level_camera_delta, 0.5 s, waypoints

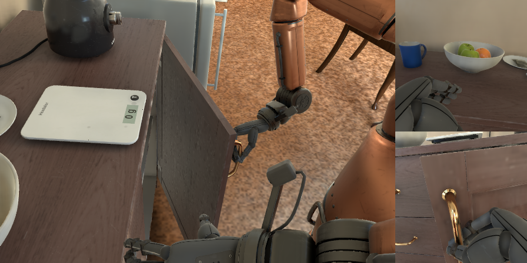R 147 607 582, -19 58 -79, -97 -1 23, 0, tips 14 34 104, 17 41 103, 4 46 105, -11 46 102. L -7 381 230, -36 62 70, 89 2 45, 81, tips 13 10 103, 18 -89 104, 3 -89 105, -11 -90 102. Camera 845, 5 67 74, 100 -7 0

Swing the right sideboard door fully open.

R514499510499496499501t500508497i499497499m500497499r501498499 L500500500
